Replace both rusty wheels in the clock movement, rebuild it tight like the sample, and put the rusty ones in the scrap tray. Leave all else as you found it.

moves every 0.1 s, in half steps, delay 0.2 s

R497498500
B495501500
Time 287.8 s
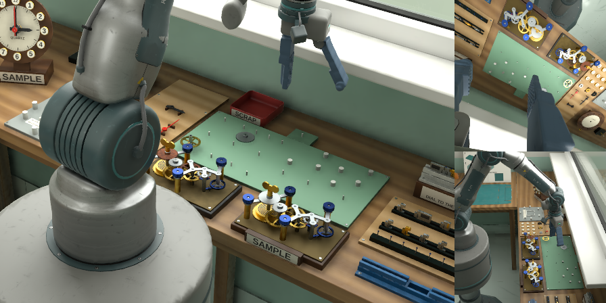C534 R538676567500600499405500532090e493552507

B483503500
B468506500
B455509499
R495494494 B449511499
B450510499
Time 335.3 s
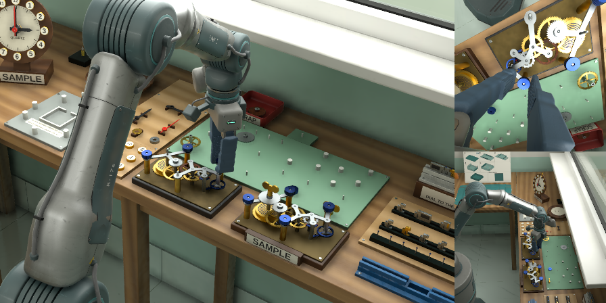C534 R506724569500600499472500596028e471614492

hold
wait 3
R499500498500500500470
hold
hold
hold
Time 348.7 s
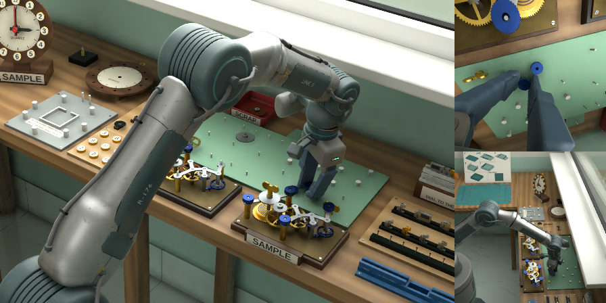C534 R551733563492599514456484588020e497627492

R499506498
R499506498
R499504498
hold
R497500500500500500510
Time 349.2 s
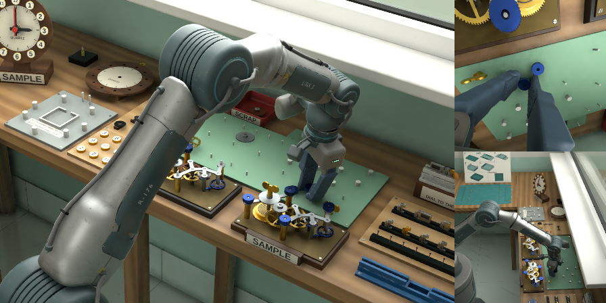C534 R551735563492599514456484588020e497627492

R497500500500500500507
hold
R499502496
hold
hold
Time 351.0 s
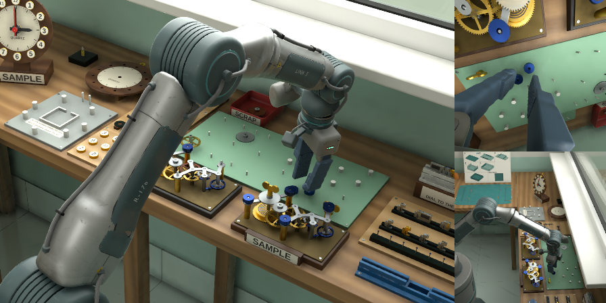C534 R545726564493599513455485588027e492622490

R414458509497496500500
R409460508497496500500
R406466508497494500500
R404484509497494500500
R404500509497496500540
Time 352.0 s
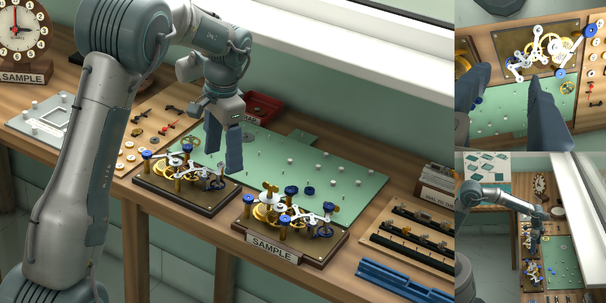C534 R501718569495600508448491585068e469610486

R462504503
R478502501
hold
hold
hold
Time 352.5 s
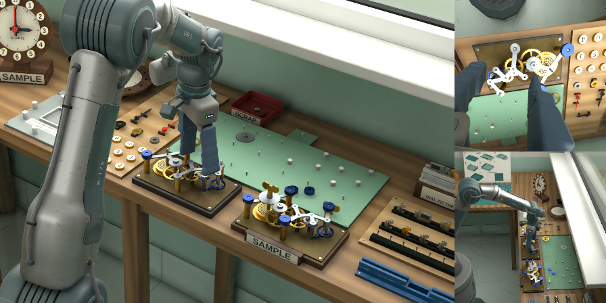C534 R490720570495600507446491584074e464609487

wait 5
R500498497
hold
hold
hold
R500502500
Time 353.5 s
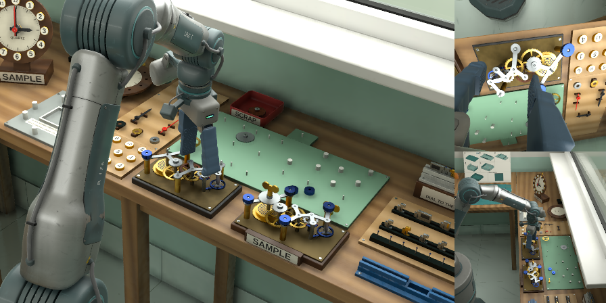C534 R490720570495600507446491584074e464609487

R500508500
R499516498
R499520496
R500518497
R500512500
R500506497
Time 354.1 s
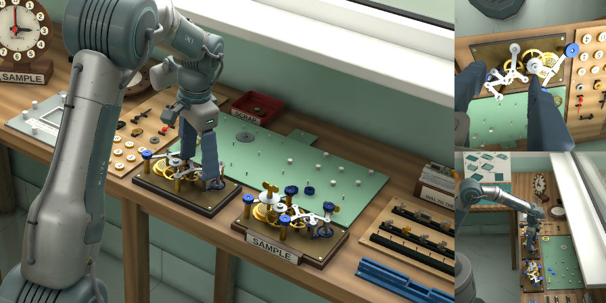C534 R491724570495600507446491584074e465611488

R501504494
hold
hold
R499498498500500500489
hold
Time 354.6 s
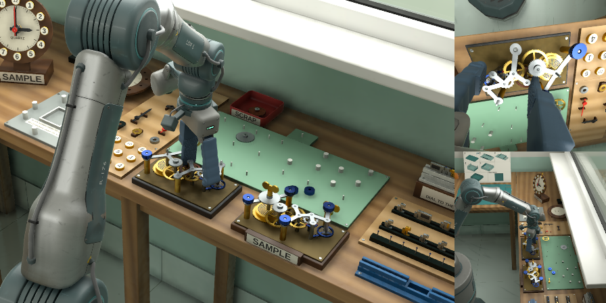C534 R491726570495600507446491584074e465611489

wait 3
R497498500500500500496
hold
hold
R499488498
R499480498
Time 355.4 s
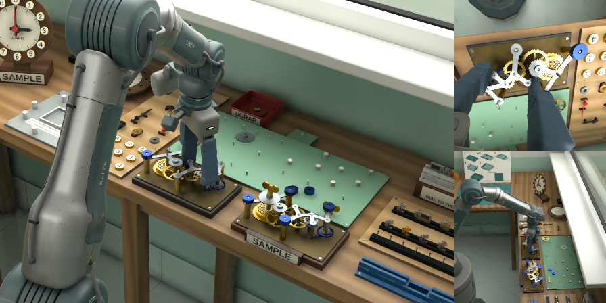C534 R491726570495600507446491584067e465611489

R499472498
R502470499
R516470498
R536472498
R559478498
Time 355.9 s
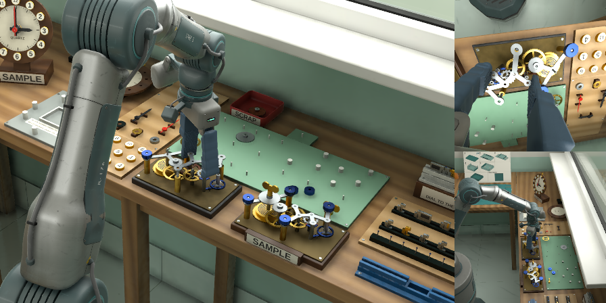C534 R491720570495600507446491584067e465610487

R575486496
R588490497
R595492496
R596508495
R592526496
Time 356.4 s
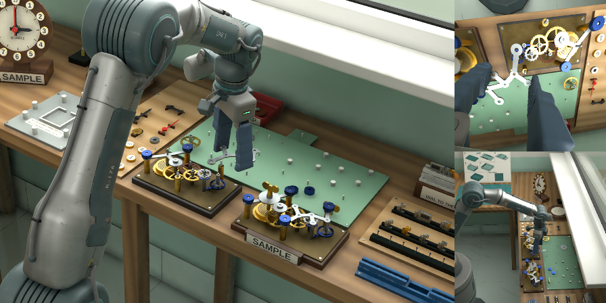C534 R513716570494600507446491584067e474613488

R586542498
R579548498
R568546497
R558540497
R543530498
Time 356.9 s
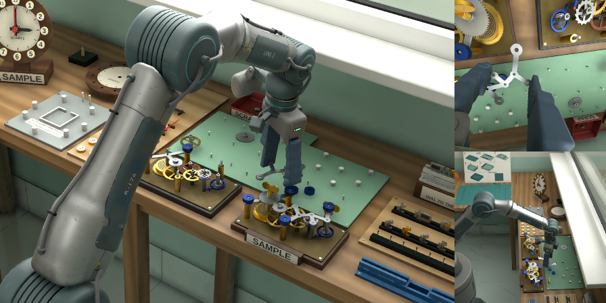C534 R534726569494600507446491584067e485621493

R532520499
R516508498
hold
hold
hold
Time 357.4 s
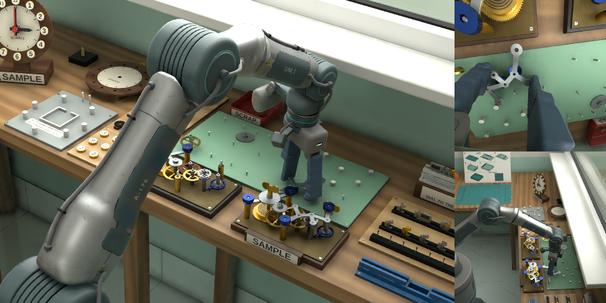C534 R543733569494600507446491584067e492627496

R497498500
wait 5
R496496498
hold
hold
hold
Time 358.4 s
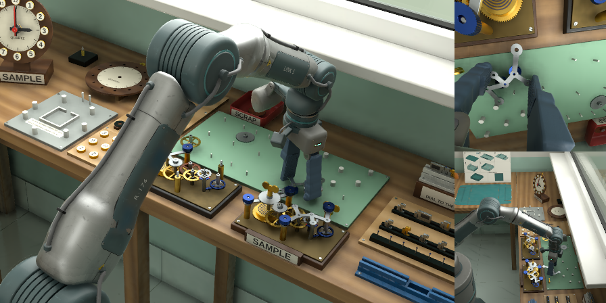C534 R543733569494600507446491584067e492627496

R499500498
R498504497
R498506497
R498504497
hold
R497498500500500500510
R497498500500500500508
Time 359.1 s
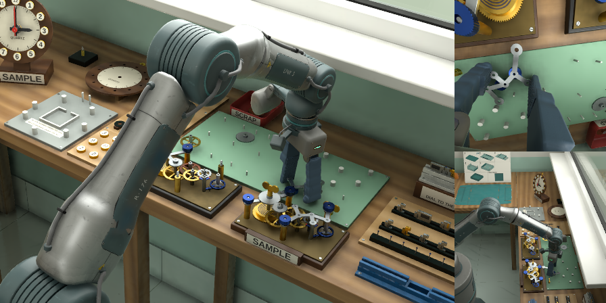C534 R543734569494600507446491584067e493627497

hold
hold
hold
hold
R496496501
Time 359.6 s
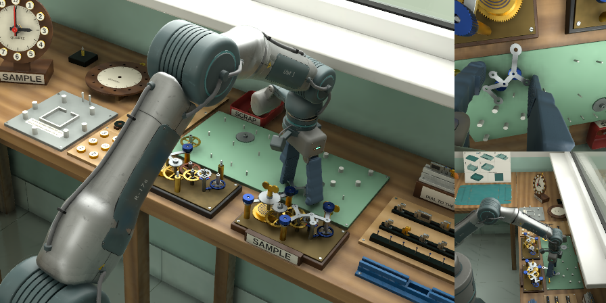C534 R543734569494600507446491584075e493627497

hold
R497490502
R498482501
R497476500
R496472498500500500460
R492464496500500500460
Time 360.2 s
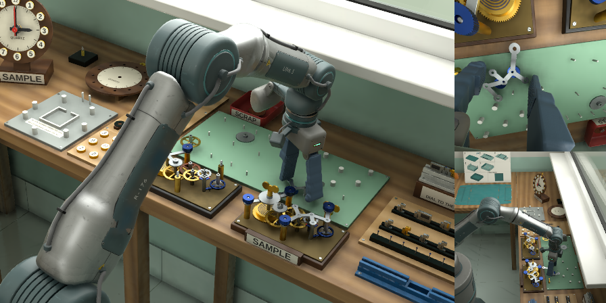C534 R542732569494600507446491584075e492627497

R484456495500500500460
R470446490500500500460
R459444488500502500480
R455454486498510501500
R455472486496522501500
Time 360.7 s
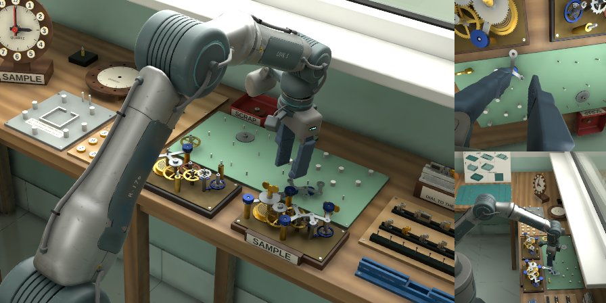C534 R537720568494600507447491584027e486620492

R452488486496538501500
R445496484494550499500
R434502479493558500500
R429508478492564499500
R432512479493564498500
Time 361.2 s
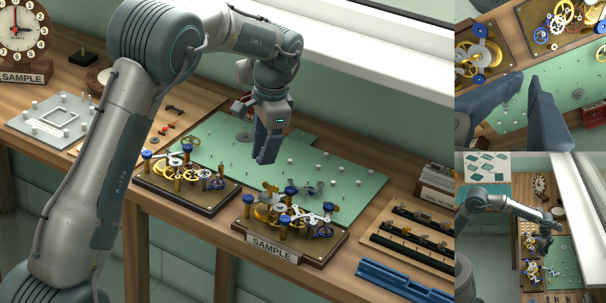C534 R523717563496600504481495598014e478613487

R441514482493558498500
R454512485496546498500
R464508489497534500500
R480502493498520501500
hold
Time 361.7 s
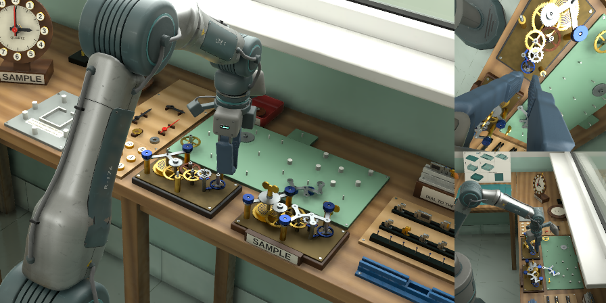C534 R510721559500600500527500596014e471610485

R499498498500500500500
hold
hold
hold
hold
hold
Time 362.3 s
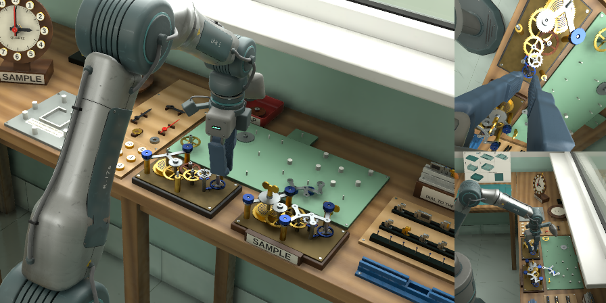C534 R508721559499600500532501595014e470610485

hold
R500498497
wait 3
R499502498
R499510498
R499520498
R499526498
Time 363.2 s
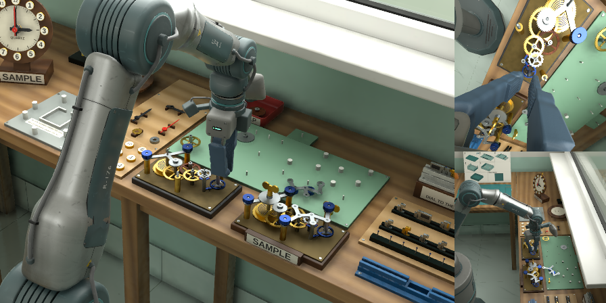C534 R508722559499600500532501595014e470610485

R499524498
R499516498
R498510497
R496506495
hold
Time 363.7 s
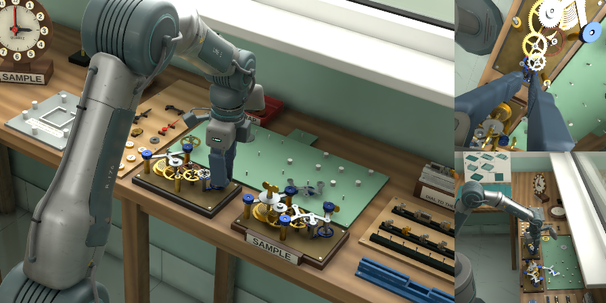C534 R508728559499600500532501595014e471611487

hold
R499498498500500500492
hold
hold
hold
hold
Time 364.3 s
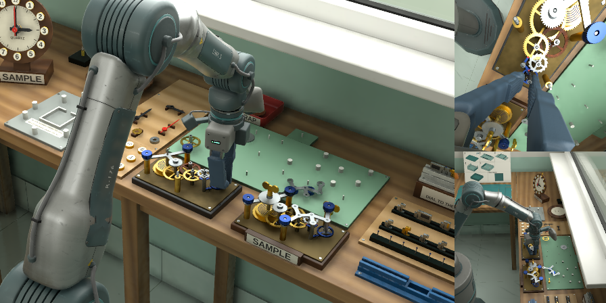C534 R508728558499600499532501595007e471611487

hold
R499496498500500500497
hold
hold
R502490499
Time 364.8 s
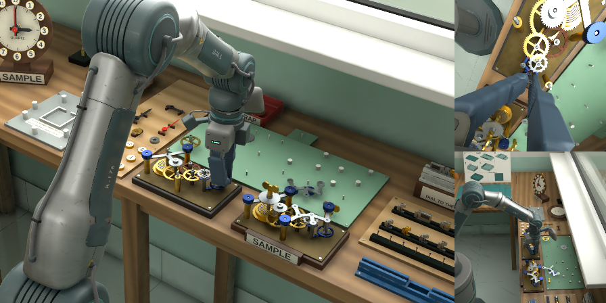C534 R508728558499600500532501595006e471611487

R502482499
R502474499
R502470499
R502466499
R499462498
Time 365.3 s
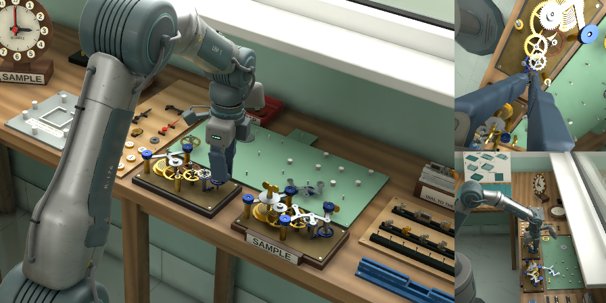C534 R508725558499600499532501595006e471611486

R499464498
R500468500500498500500
R507476510500486500500
R516482518500472500500
R525490526500464500500
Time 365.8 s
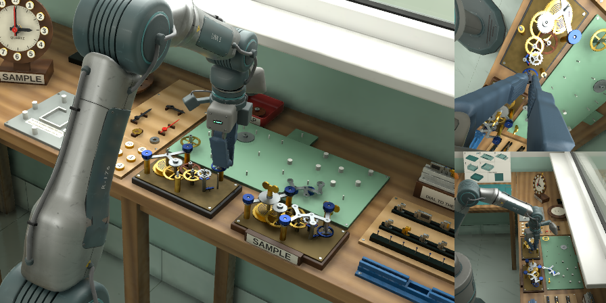C534 R509717559499600500530501595006e469609483

R528498531500464500500
R534512539502476499500
R538524541502488499500
R536534538
R530538533
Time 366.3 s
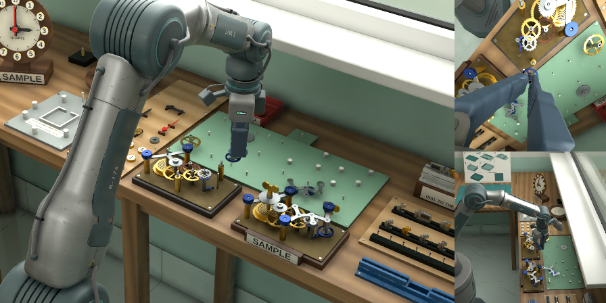C534 R516717568499600500504500600006e474613489

R524534525
R516526518
R506512508
R501502502
hold
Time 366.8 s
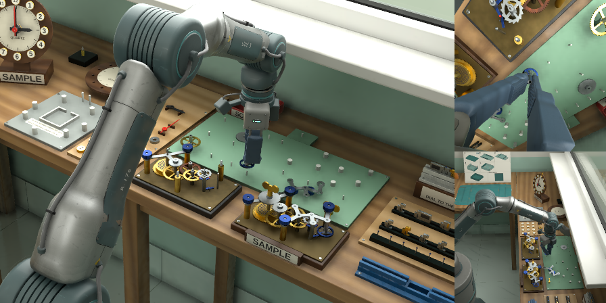C534 R523726575499600500503500600006e480622499

hold
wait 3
R496502498
R496506498
R499508498
R499506498
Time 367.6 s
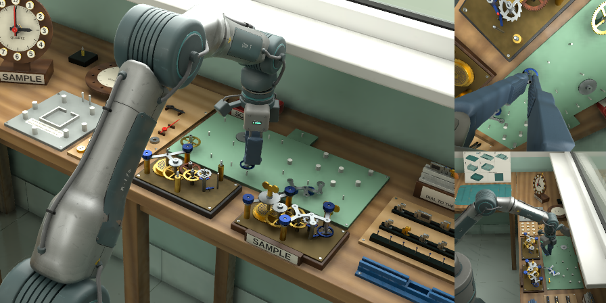C534 R523727575500600500503500600006e480623499

R499506498
R499504498
R499502498
hold
hold
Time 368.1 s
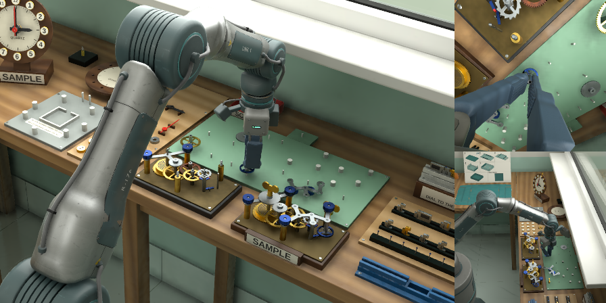C534 R523730575500600500503500600006e481623500

R499502498
R499508498
hold
R497500500500500500508
hold
hold
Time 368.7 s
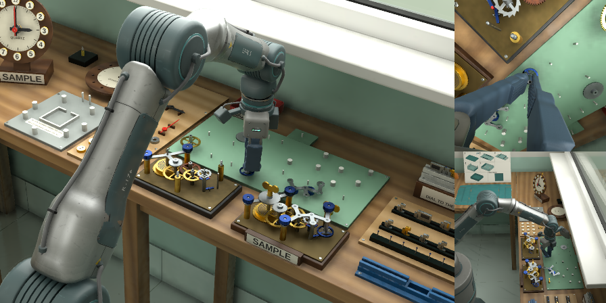C534 R523731575499600500503500600006e481624500

hold
hold
hold
R500494500
R498490501
R498484501
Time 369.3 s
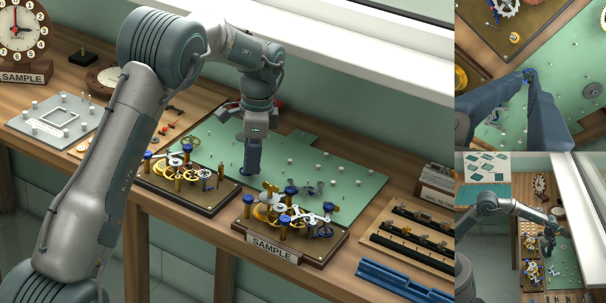C534 R523731575499600500503500600014e481624500

R497476500
R499470498
R496466498500500500506
R484466492
R469466488
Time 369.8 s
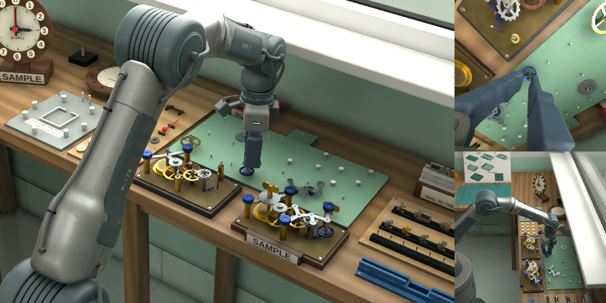C534 R523727576499600500503500600014e480623499

R460472487502506506500
R459482488502516513500
R462488489505528524500
R460490490505538534500
R457488490504546545500
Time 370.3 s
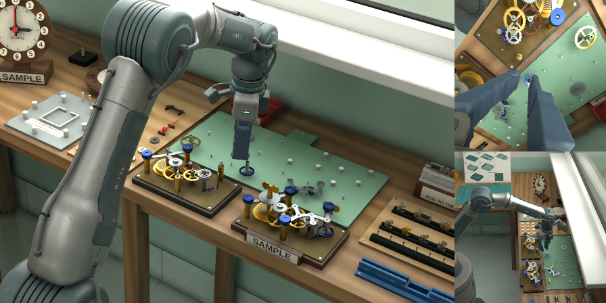C534 R515719573493600502511499599020e477618494

R452488493502550549500
R452490493498550551500
R454492492496546551500
R463498490494538545500
R473506488492528536500
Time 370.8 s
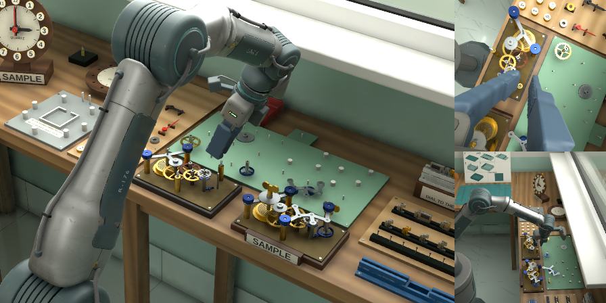C534 R504717572460591512548509587020e482618491

R482518486494516522500
R490524483
R493516488
hold
hold
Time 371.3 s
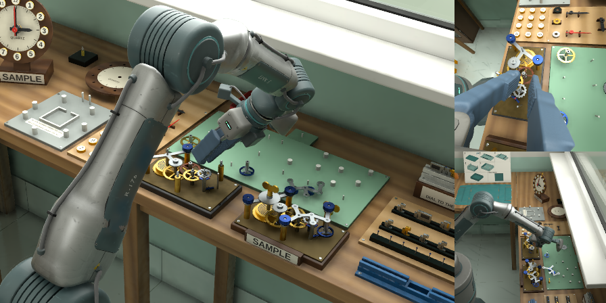C534 R498721568441578519561528574020e486620491

hold
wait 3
R499504498
R499510498
R498514497
R496514495
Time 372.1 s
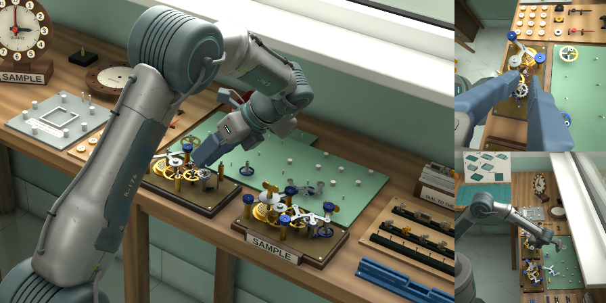C534 R498722568441579519561528574020e487620491

R496512495
R496510495
R495506496
R496502498
hold
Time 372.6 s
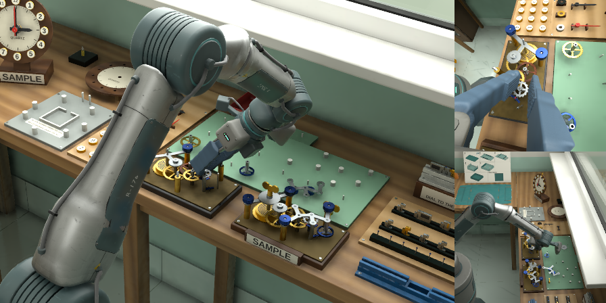C534 R497726567441579519561528574020e487621492

R496500498500500500490
hold
hold
hold
hold
hold
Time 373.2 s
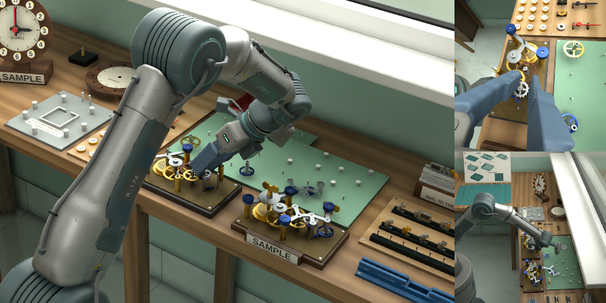C534 R497726567441579519561528574018e487621492

R499492498
R499484498
R498474497
R496470498
R497466500
R497464500
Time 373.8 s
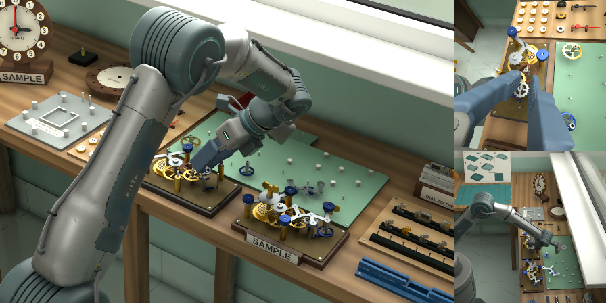C534 R497724567441579519561528574018e487620491

R498464497
R500470500
R512480516500504500500
R526494538500508500500
R539506556500512500500
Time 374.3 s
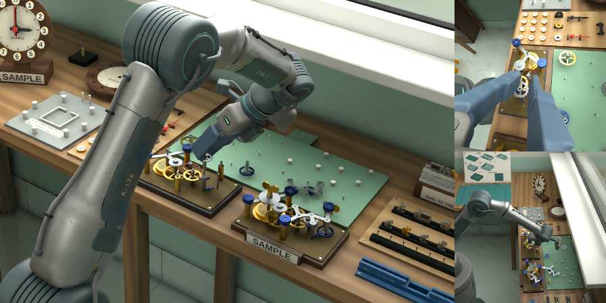C534 R497715567441579519561528574018e485617489

R547514562500516500500
R544526559502516499500
R538536551502514499500
R527534540502512499500
R519526528502510499500
